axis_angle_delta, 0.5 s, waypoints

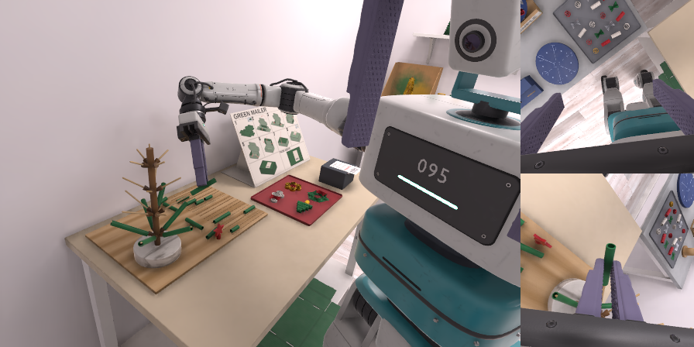R 360 -435 209, 5 66 -75, 44 66 61, 11. L 352 121 502, 0 0 -100, 0 -100 0, 128. Base. Camera 544 249 581, -41 -80 -43, -91 42 8

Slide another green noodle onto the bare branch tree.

right position: 2.3 -0.2 -1.3; rotation: -0.63 -0.58 0.51 0.2; gripper: 0.0
left position: 0.0 0.0 0.0
base: 0.0 0.0 0.0
